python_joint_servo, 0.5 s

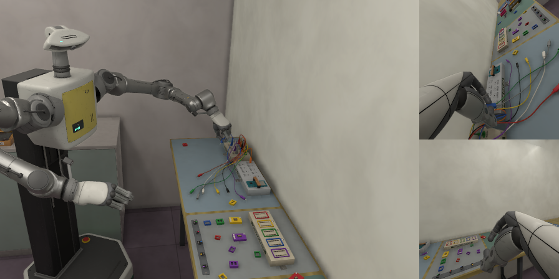R joints 26 115 -50 113 -118 -15 -99, 537 -418 281, 43 60 -67, 90 -22 38, 8, tips 17 33 122, 19 68 124, 7 46 80, -11 44 71. L joints 38 67 -39 111 53 -60 13, 676 359 158, 15 20 -97, -84 54 -1, 0, tips 18 -40 122, 19 -60 123, 7 -48 67, -11 -47 60. Torso joints 747. Base. Camera 967 -1196 901, -21 88 -42, 97 25 5
right.servo_j([0.457, 1.998, -0.880, 1.972, -2.064, -0.260, -1.724])
right.gripper.move(0.008)
right.move_thumb(0.017, 0.033, 0.122)
right.move_index(0.019, 0.068, 0.124)
right.move_middle(0.007, 0.046, 0.080)
right.move_ring(-0.011, 0.044, 0.071)
left.servo_j([0.666, 1.164, -0.683, 1.944, 0.923, -1.051, 0.233])
left.gripper.move(0.000)
left.move_thumb(0.018, -0.040, 0.122)
left.move_index(0.019, -0.060, 0.123)
left.move_middle(0.007, -0.048, 0.067)
left.move_ring(-0.011, -0.047, 0.060)
torso.move(0.747)
base.move(0.000, 0.000, 0.000)

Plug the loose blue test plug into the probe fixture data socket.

right.servo_j([0.457, 1.999, -0.880, 1.972, -2.064, -0.262, -1.723])
right.move_thumb(0.017, 0.033, 0.123)
right.move_middle(0.007, 0.047, 0.080)
left.servo_j([0.774, 0.904, -0.849, 1.628, 0.271, -1.029, 0.245])
left.move_thumb(0.021, -0.063, 0.111)
left.move_index(0.024, -0.039, 0.110)
